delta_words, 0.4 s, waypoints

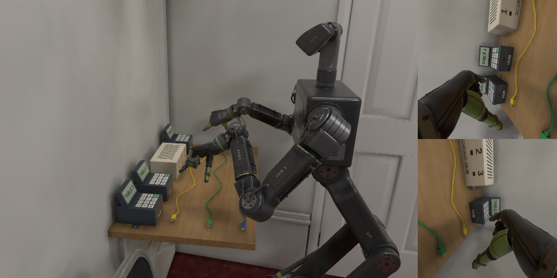R 40 624 1758, -14 71 69, -98 0 -21, 72, tips 15 -12 123, 15 105 124, 6 44 74, -10 40 66, -22 39 60. L -50 609 1215, -40 76 -51, 82 5 -57, 71, tips 15 12 123, 15 -104 124, 6 -43 74, -10 -40 67, -21 -39 60. Base. Camera 757, 0 36 93, 100 -1 0

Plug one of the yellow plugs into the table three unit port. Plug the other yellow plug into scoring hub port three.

R left 1 away 1 open 1t500500500i500500501m500500500r500500500l501500499 L right 14 down 13 near 20 tipnear 5 ccw 1 open 1t500500500i500498500m500500500r500499501l500500500 B501500500
